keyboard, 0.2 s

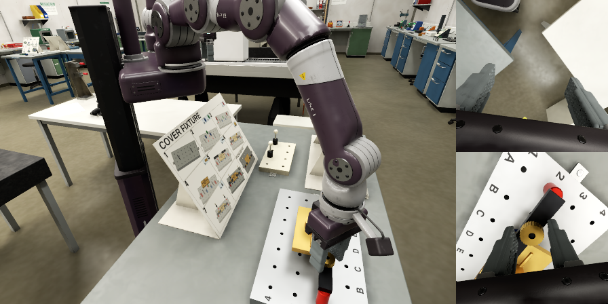R 180 429 320, -1 100 0, -90 -1 -45, 42. L -107 187 1269, -1 100 0, -35 0 94, 94. Base. Camera 521, -2 49 87, 100 4 0

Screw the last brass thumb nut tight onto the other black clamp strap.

R> x40
